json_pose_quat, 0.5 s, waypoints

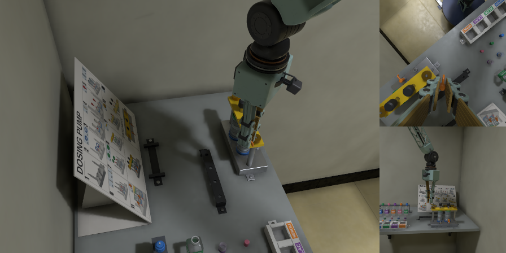R 352 -607 195, 1 0 -100, 73 68 1, 13. Base. Camera 658 -42 885, -18 -66 -73, -98 22 4
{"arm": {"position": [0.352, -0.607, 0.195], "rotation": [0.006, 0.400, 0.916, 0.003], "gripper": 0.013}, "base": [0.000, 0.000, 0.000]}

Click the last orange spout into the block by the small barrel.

{"arm": {"position": [0.287, -0.666, 0.235], "rotation": [0.000, 0.120, 0.993, 0.000], "gripper": 0.008}}
